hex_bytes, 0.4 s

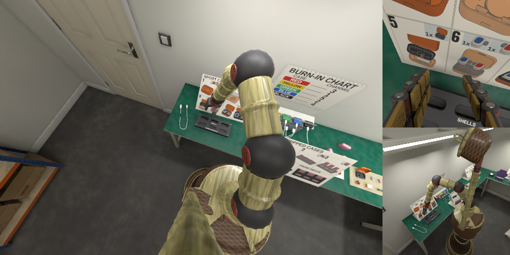R 149 969 534, -2 95 30, 100 3 -3, 50. Base. Camera 1092, 0 93 36, 100 0 0

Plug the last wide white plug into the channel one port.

91B3258998176997DE9E8800800800
